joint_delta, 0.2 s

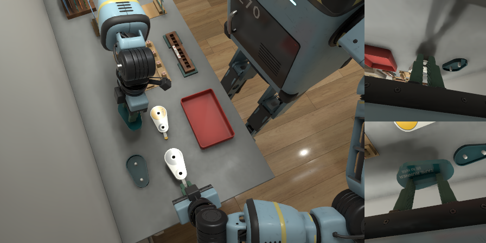R joints 91 19 -95 97 65 -82 89, 477 -46 129, 26 -3 -96, 14 99 1, 41. L joints 55 49 -60 88 100 -69 -76, 443 218 56, -9 -63 -77, 99 -15 0, 9. Torso joints 506. Base. Camera 530 330 856, -21 -34 -92, -85 53 0

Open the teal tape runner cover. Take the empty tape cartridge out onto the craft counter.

R498499499498500501499490 L468533486523513532476491 B500500500
